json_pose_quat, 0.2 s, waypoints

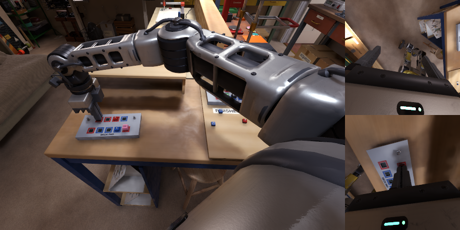R 539 -21 44, 0 1 -100, 85 -53 0, 2. L 290 340 315, 0 0 -100, 30 -96 0, 110. Base. Head -34 49. Camera 105 -44 440, 55 -37 -75, -56 -83 0
{"right": {"position": [0.539, -0.021, 0.044], "rotation": [0.003, -0.873, -0.487, -0.001], "gripper": 0.002}, "left": {"position": [0.290, 0.340, 0.315], "rotation": [0.001, -0.989, -0.149, 0.001], "gripper": 0.110}, "base": [0.000, 0.000, 0.000], "head": [-0.600, 0.849]}

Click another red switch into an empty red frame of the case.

{"right": {"position": [0.540, -0.021, 0.034], "gripper": 0.000}}
